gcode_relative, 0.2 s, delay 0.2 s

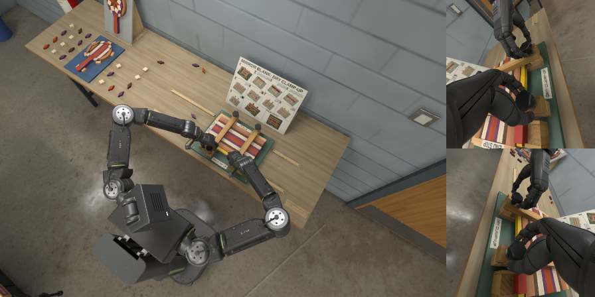R 505 -74 109, 0 -2 -100, 45 90 -1, 41, tips 12 13 104, 20 66 106, 5 67 105, -8 34 51, -18 33 47. L 507 78 107, 0 1 -100, -48 88 1, 40, tips 14 -14 104, 20 -66 105, 5 -67 105, -8 -33 52, -18 -33 46. Base. Camera 107 -295 1355, 32 23 -92, 57 -82 0

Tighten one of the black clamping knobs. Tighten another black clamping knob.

T1 G91 G1 X0.1 Y-0.1 Z0.2 A0.2 B0.1 C21.1 S33.3
T1 M100 (thumb) -0.2 4.8 -0.6
T1 M100 (index) -1.0 -5.9 0.0
T1 M100 (middle) 0.5 -2.6 0.0
T1 M100 (ring) 0.0 0.0 1.9
T1 M100 (little) 0.7 0.4 0.8
T2 G91 G1 X1.2 Y1.2 Z0.8 A0.3 B-0.1 C20.9 S33.0
T2 M100 (thumb) -0.8 -5.1 -0.2
T2 M100 (index) 0.1 4.8 0.2
T2 M100 (middle) 0.5 4.9 0.2
T2 M100 (ring) 0.0 -0.5 2.4
T2 M100 (little) -0.8 -0.7 1.7
